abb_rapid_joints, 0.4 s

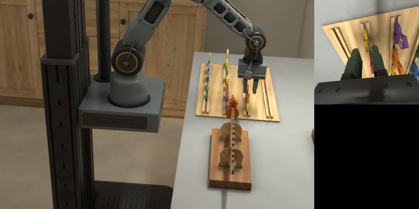R joints -1 22 107 0 50 92, 495 6 106, 0 0 -100, -100 3 0, 22. Torso joints 397. Base. Camera 299 -1675 888, -7 89 -46, 100 9 2
MoveAbsJ [-0.8,22.3,107.5,0.2,50.0,92.4], vmax, fine, tool0;
g_MoveTo 22.3;
Set_torso [396.9];
Set_base [0.0,0.0,0.0];

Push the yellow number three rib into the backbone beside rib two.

MoveAbsJ [-0.8,25.5,108.7,0.5,45.9,92.1], vmax, fine, tool0;
g_MoveTo 15.5;
